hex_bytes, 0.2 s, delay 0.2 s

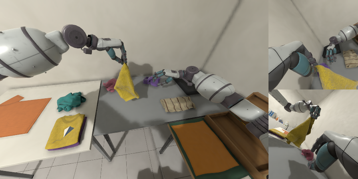R 185 442 582, -67 74 8, -73 -67 10, 36, tips 22 30 153, 30 86 155, 6 87 155. L -68 232 517, 36 90 26, -75 44 -49, 0, tips 22 -49 153, 32 -66 156, 7 -55 151. Base. Head -10 42. Camera 1417, 0 67 74, 100 0 0

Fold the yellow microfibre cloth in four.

7DC80780C8008207DCB2880080080080080080080080080082D82D7D17D089D979FFF800800800800800800800800800800800800800800
